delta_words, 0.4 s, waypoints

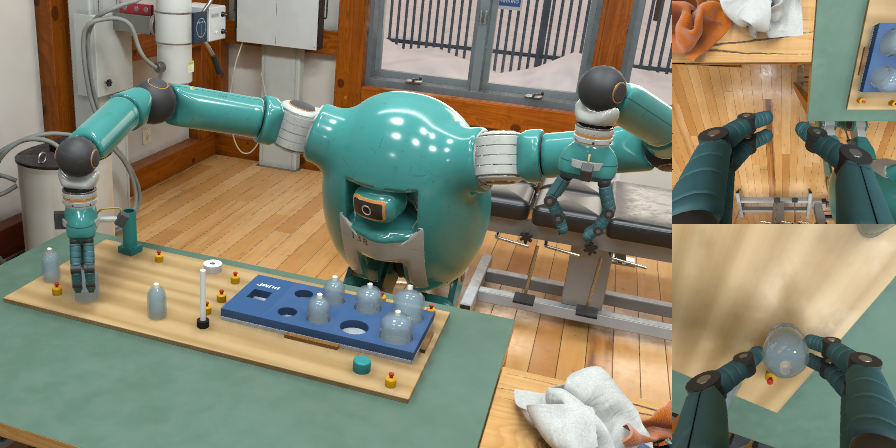R -431 639 1294, 0 100 0, 26 0 -97, 42, tips 0 -29 145, 12 30 147, -12 29 146. L 430 447 1192, 0 100 -1, -92 0 39, 24, tips 0 21 146, 12 -20 147, -12 -20 147. Base. Camera 690, 2 36 93, 100 -6 0

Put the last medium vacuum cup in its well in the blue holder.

R right 25 up 63 near 5 close 15t500514496i500489497m500490498 L right 0 open 1t500500500i500500500m500500500 B500500500
